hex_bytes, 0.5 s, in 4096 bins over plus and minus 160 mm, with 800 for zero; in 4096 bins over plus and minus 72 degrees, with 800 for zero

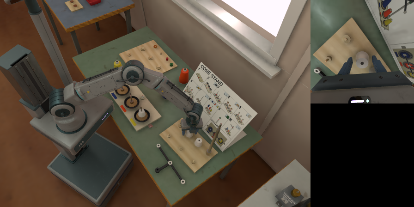R 191 1194 641, 0 100 2, 99 0 11, 60. Base. Camera 1236, 0 82 58, 100 0 0

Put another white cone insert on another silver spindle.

7FB805828800800800D1F800800800
